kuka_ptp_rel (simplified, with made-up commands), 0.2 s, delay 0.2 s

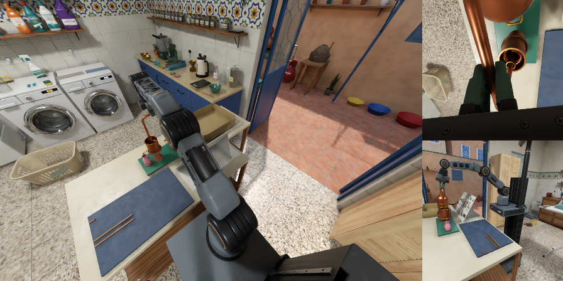R joints 0 48 44 -5 75 85, 695 -20 1177, 22 -8 -97, -97 -10 -22, 11. Torso joints 584. Base. Camera 4 118 1613, 55 -42 -72, -61 -80 0

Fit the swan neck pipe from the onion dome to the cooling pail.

PTP_REL {A1 -0.06, A2 -0.16, A3 0.99, A4 -0.03, A5 -0.81, A6 0.14}
GRIP(0.0)
